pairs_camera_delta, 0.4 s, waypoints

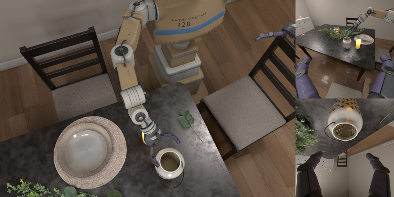R 83 228 1039, 51 73 46, 68 -67 30, 115, tips 0 -67 146, 0 66 147. L 523 -183 1015, -65 76 7, -71 -64 29, 126, tips 0 94 133, 0 -94 134. Camera 1294, 0 -41 -91

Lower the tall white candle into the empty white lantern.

R: position x=+10 y=+31 z=+55 rotation rx=+2.1 ry=+3.6 rz=+11.4 grip=+1 thumb thumb_x=+0 thumb_y=+0 thumb_z=+0 index index_x=+0 index_y=+0 index_z=+0 | L: position x=-1 y=+0 z=+0 thumb thumb_x=+0 thumb_y=+0 thumb_z=+0 index index_x=+0 index_y=+0 index_z=+0
